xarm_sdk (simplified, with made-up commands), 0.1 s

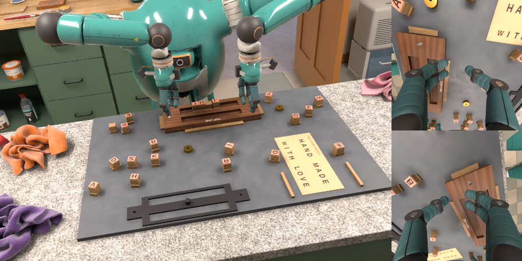R 423 -64 955, 1 0 -100, -94 33 -1, 30, tips 0 -24 145, 12 23 146, -12 23 147. L 481 176 963, -1 0 -100, 100 8 -1, 31, tips 0 25 146, 12 -24 147, -12 -23 147. Base. Camera 1439 -64 1605, -80 6 -60, 14 99 -9
right.set_servo_cartesian([422.8, -64.3, 955.3, -179.6, 0.2, -109.5])
right.set_gripper_position(204)
right.move_thumb(0.0, -24.1, 145.3)
right.move_index(11.5, 23.3, 146.5)
right.move_middle(-11.5, 23.2, 146.6)
left.set_servo_cartesian([480.8, 176.4, 962.8, -179.7, 0.0, 94.7])
left.set_gripper_position(209)
left.move_thumb(0.0, 24.6, 145.7)
left.move_index(11.5, -23.7, 146.9)
left.move_middle(-11.5, -23.4, 146.5)
base.move(0.0, 0.0, 0.0)

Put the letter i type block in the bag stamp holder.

right.set_servo_cartesian([412.9, -123.3, 955.0, -179.8, -0.3, -102.5])
right.move_thumb(0.0, -23.4, 145.3)
right.move_index(11.5, 23.1, 146.4)
right.move_middle(-11.5, 23.3, 146.5)
left.set_servo_cartesian([524.7, 139.3, 963.0, -180.2, 0.3, 115.2])
left.set_gripper_position(210)
left.move_thumb(0.0, 24.7, 145.7)
left.move_index(11.5, -23.4, 146.9)
left.move_middle(-11.5, -22.8, 146.4)
base.move(0.0, -0.1, 0.0)
